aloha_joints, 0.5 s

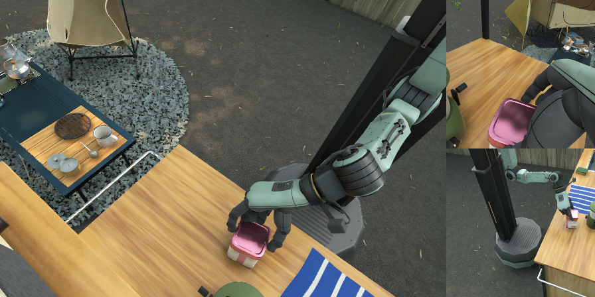R joints 6 -4 108 -29 -71 81, 571 -134 919, 42 9 -90, 22 -98 0, 50, tips 19 9 149, 19 104 150, 8 54 76, -14 52 67. Torso joints 763. Camera 793 -107 1523, -50 -30 -82, -60 79 8
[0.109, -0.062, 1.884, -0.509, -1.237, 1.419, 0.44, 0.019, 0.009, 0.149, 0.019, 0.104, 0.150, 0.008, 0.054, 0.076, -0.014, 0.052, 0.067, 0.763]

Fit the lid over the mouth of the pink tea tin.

[0.108, -0.062, 1.884, -0.510, -1.238, 1.420, 0.45, 0.019, 0.008, 0.149, 0.019, 0.105, 0.150, 0.008, 0.053, 0.077, -0.014, 0.052, 0.067, 0.763]
